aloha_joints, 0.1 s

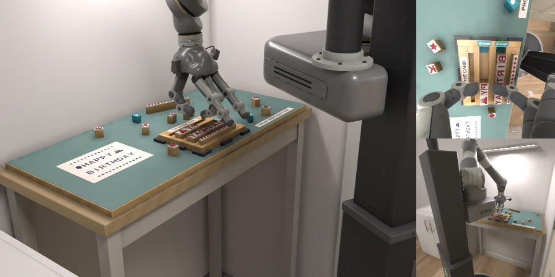R joints -64 53 -46 120 47 50 118, 449 174 930, -9 -4 -100, -90 -42 10, 25, tips 0 -25 158, 30 125 157, 0 23 160, -30 123 158. Torso joints 902. Base. Camera -675 661 1387, 84 -38 -39, -42 -91 -1
[-1.114, 0.917, -0.810, 2.090, 0.814, 0.866, 2.056, 0.16, 0.000, -0.025, 0.158, 0.030, 0.125, 0.157, 0.000, 0.023, 0.160, -0.030, 0.123, 0.158, 0.902, 0.000, 0.000, 0.000]

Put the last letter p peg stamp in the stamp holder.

[-1.021, 0.924, -0.836, 2.074, 0.798, 0.896, 2.033, 0.17, 0.000, -0.026, 0.158, 0.030, 0.125, 0.157, 0.000, 0.023, 0.160, -0.030, 0.124, 0.157, 0.901, 0.000, 0.000, 0.000]
